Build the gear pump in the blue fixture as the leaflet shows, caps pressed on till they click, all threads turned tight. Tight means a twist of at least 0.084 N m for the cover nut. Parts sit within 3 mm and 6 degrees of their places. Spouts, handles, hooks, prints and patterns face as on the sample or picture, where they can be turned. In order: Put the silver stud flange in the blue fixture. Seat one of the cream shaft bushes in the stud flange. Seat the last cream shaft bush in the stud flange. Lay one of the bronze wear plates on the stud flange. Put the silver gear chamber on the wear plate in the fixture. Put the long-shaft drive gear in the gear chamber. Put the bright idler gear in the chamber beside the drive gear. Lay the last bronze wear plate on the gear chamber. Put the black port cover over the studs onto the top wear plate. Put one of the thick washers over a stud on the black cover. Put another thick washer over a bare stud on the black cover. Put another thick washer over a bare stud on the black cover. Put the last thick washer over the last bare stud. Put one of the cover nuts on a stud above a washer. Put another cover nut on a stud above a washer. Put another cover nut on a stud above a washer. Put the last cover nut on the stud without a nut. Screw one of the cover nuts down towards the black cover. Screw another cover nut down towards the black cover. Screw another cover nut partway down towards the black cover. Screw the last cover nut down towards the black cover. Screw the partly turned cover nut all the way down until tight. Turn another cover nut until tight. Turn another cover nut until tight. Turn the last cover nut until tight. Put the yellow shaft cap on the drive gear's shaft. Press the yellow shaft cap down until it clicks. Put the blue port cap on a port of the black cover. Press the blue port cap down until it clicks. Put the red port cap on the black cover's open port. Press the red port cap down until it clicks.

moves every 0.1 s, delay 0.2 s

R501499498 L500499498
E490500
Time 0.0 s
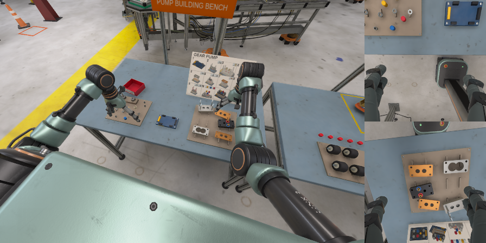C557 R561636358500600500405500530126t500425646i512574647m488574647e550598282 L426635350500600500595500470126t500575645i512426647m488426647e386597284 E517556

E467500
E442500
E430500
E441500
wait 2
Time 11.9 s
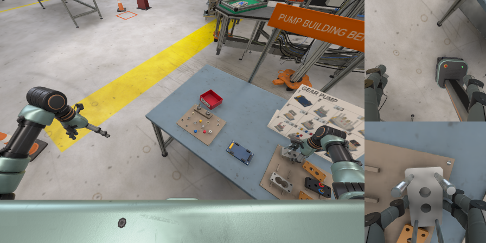C557 R655686320500600500542500591049t500467645i512533646m488533646e615601256 L394635324500600500600500500126t500575645i512426647m488426647e375597249 E500556

R498484499
R488482500500501500500
R474485501500502500500
R456490502500504500500
R444495503500506500500
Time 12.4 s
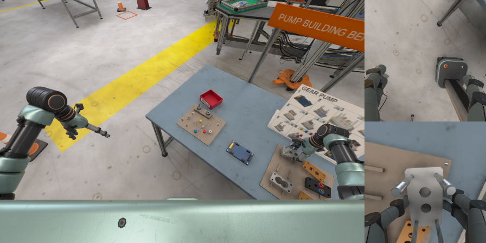C557 R653681320500600500543500590049t500467645i512533646m488533646e617600251 L394635324500600500600500500126t500575645i512426647m488426647e375597249 E500556

R435498504500507500500
R433498504500507500500
R431498505500507501500
R433498505500507501500
R433498504500507500500
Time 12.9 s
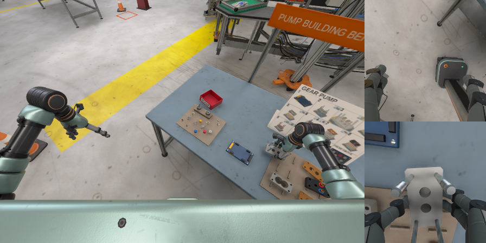C557 R623680322501600500552500585049t500467645i512533646m488533646e610609244 L394635324500600500600500500126t500575645i512426647m488426647e376597249 E500556

R434498504500506500500
R440498504500506500500
R449500504500505501500
R467504502500503501500
R484508500
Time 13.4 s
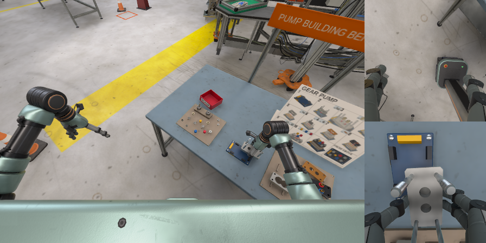C557 R591680325501600500562500579049t500467645i512533646m488533646e589622245 L394635324500600500600500500126t500575645i512426647m488426647e376597249 E500556

R495507499
hold
hold
hold
hold
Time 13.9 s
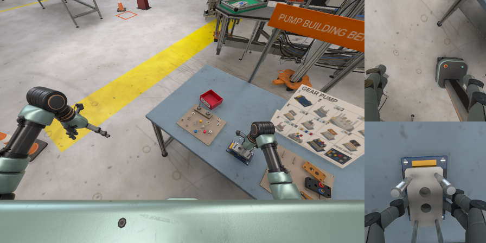C557 R584683325500600500563500578049t500467645i512533646m488533646e584624245 L394635324500600500600500500126t500575645i512426647m488426647e376597249 E500556

hold
hold
R501499499500501500500
hold
hold
hold
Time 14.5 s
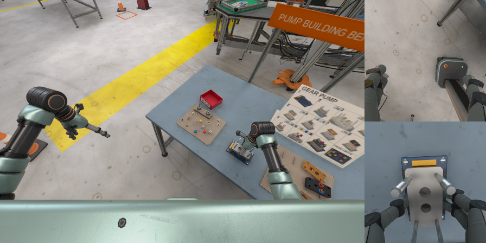C557 R585683325500600500563500577049t500467645i512533646m488533646e584624245 L394635324500600500600500500126t500575645i512426647m488426647e376597249 E500556

R500499498501500500500
R501501498
R501503497502499500500
R501504498
R501504498
R500504500
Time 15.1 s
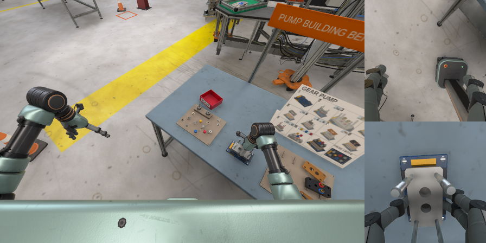C557 R585685325500600501563499578049t500467645i512533646m488533646e585624244 L394635324500600500600500500126t500575645i512426647m488426647e376597249 E500556

R500503500t500531489i500474493m500474493
R500503499t500516497i500487498m500487498
Rt500499500i500500501m500500501
R501500498t500498500i500501500m500501500
Rt500497500i500502500m500502500
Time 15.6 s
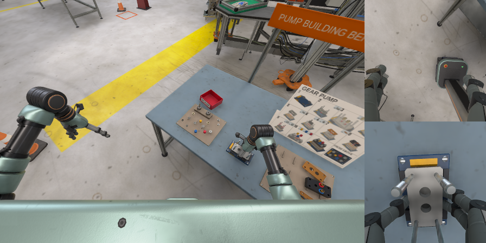C557 R585687325500600502563499578051t500466645i512534647m488534647e584624244 L394635324500600500600500500126t500575645i512426647m488426647e376597249 E500556

Rt500497499i500503499m500503499
Rt500495500i500505500m500505500
Ri500504500
Ri500502500m500504500
Rm500503500
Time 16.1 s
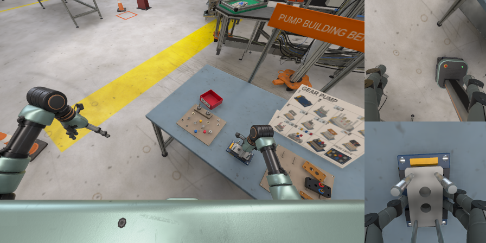C557 R585687325500600502563499578061t500461645i512539647m488538647e584624244 L394635324500600500600500500126t500575645i512426647m488426647e376597249 E500556

hold
Rm500499500
Rm500499500
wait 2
R500494499
R500486499
R500474499
R500465499
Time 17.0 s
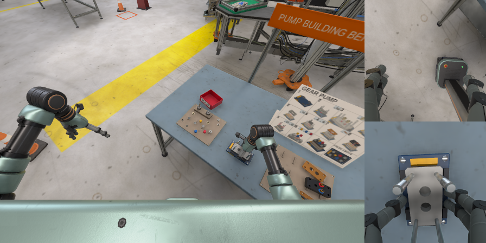C557 R585684325500600502563499578063t500460645i512539647m488540646e585624244 L394635324500600500600500500126t500575645i512426647m488426647e376597249 E500556

R501459499
R499458500
R491461507
R480471515
R466483525
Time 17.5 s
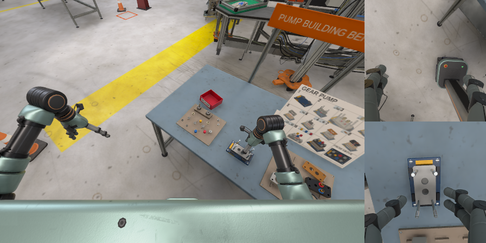C557 R584666326500600502563498578063t500460645i512539647m488540646e589621246 L394635324500600500600500500126t500575645i512426647m488426647e376597249 E500556

R455494532499500500500
R449498537
R450499537
R457499532500500499500
R464499526
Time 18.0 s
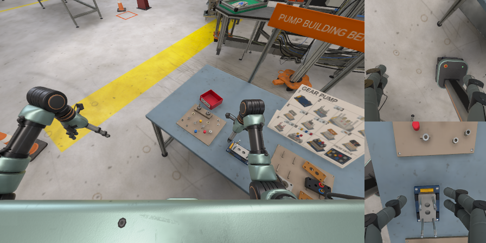C557 R560662344500600501563500578063t500460645i512539647m488540646e563624264 L394635324500600500600500500126t500575645i512426647m488426647e376597249 E500556

R476498517500500500500
R486499510
R494499504
hold
hold
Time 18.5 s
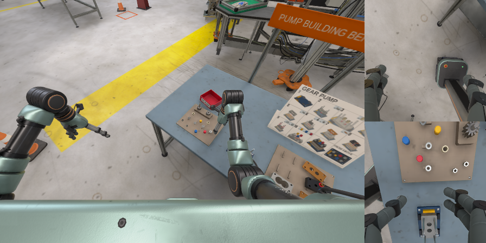C557 R550662351500600500563500578063t500460645i512539647m488540646e551620272 L394635324500600500600500500126t500575645i512426647m488426647e376597248 E500556

hold
hold
R502500499
R503500499
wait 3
B500500498
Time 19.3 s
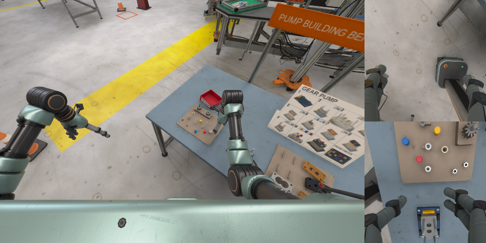C557 R551662351500600500563500578063t500460645i512539647m488540646e552620272 L394635324500600500600500500126t500575645i512426647m488426647e376597249 E500556

B500500492
B499501483
B499501474
B498501464
B498501455
B498501448
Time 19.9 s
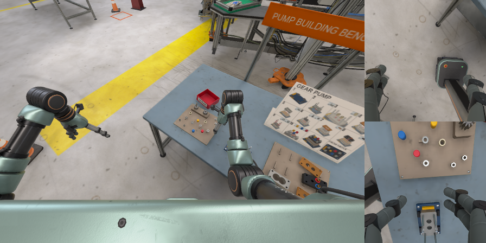C557 R551662351500600500563500578063t500460645i512539647m488540646e552620273 L394635324500600500600500500126t500575645i512426647m488426647e376597249 E500556

B498501441
B498501434
B497502427
B497502423
B496502418
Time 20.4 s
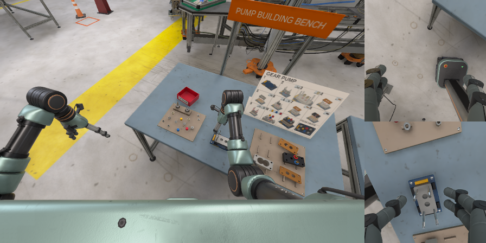C557 R551662351500600500563500578063t500460645i512539647m488540646e552620272 L394635324500600500600500500126t500575645i512426647m488426647e376597248 E500556

B496502417
B496503415
B497503414
B497503412
B497502415
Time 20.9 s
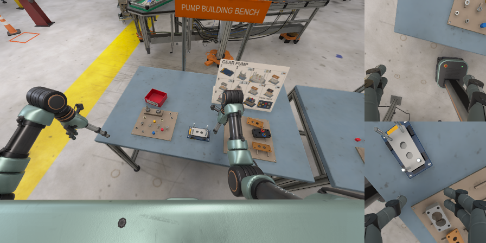C557 R551662351500600500563500578063t500460645i512539647m488540646e553620271 L394635324500600500600500500126t500575645i512426647m488426647e377597252 E500556

B497502414
B497502419
B497502422
B497502429
B497502434
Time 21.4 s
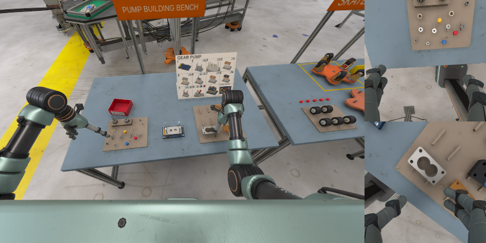C557 R551662351500600500563500578063t500460645i512539647m488540646e553620271 L394635323500600500600500500126t500575645i512426647m488426647e377597251 E500556

B497501440
B498501449
B498501456
B499501463
B499501473
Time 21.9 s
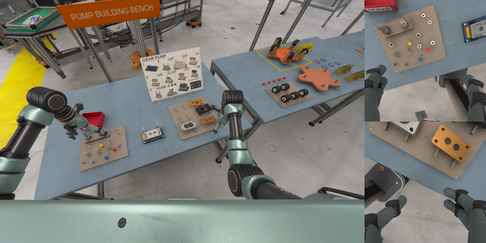C557 R551662351500600500563500578063t500460645i512539647m488540646e552620272 L394635324500600500600500500126t500575645i512426647m488426647e376597250 E500556

B499500483
B499500492
hold
hold
hold
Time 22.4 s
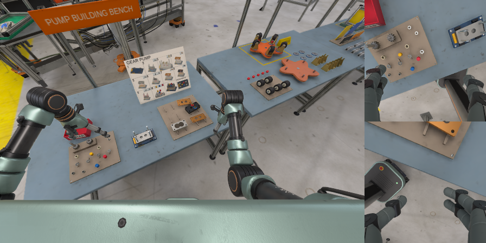C557 R551662351500600500563500578063t500460645i512539647m488540646e552620272 L394635324500600500600500500126t500575645i512426647m488426647e376597248 E500556

hold
hold
hold
L498504499500503500500t500497500i500503500m500503500
L495511501500506500500t500489500i500511500m500511500
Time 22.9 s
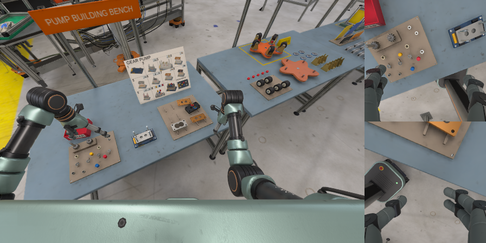C557 R551662351500600500563500578063t500460645i512539647m488540646e552620272 L394635324500600500600500500126t500575645i512426647m488426647e376597249 E500556

L489524503500512501500t500488500i500512500m500512500
L483536505500519501500t500490500i500511500m500511500
L478547507501525501500t500492500i500511500m500511500
L474554509501528501500t500494500i500511500m500511500
L472557510501530502500t500494500i500511500m500511500
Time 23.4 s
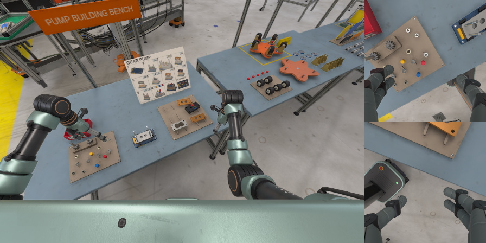C557 R551662351500600500563500578063t500460645i512539647m488540646e552620272 L387650326500600500597500475103t500561646i512441647m488441647e380602248 E500556

L473556510502529502500t500494500i500511500m500511500
L478552508502525502500t500493500i500511500m500511500
L485544505502518501500t500492500i500511500m500511500
L492532503501510501500t500492500i500512500m500512500
L497519501501504501500t500491500i500512500m500512500
